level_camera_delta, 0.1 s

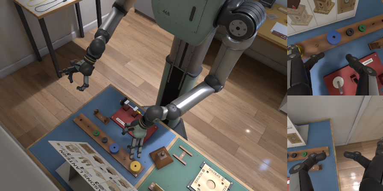R -274 856 685, -49 71 -51, -71 1 70, 41, tips 0 -31 129, 23 102 129, 0 29 130, -23 102 129. L 9 975 459, -48 87 -13, -40 -9 91, 57, tips 0 38 145, 23 -98 133, 0 -36 147, -23 -99 132. Base. Camera 1847, 8 79 60, 100 -9 0

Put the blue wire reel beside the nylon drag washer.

R501500500500500500501t500500500i500501500m500501500r500501500 L479502480492530512501t500500501i500493494m500499500r500496496 B500500500
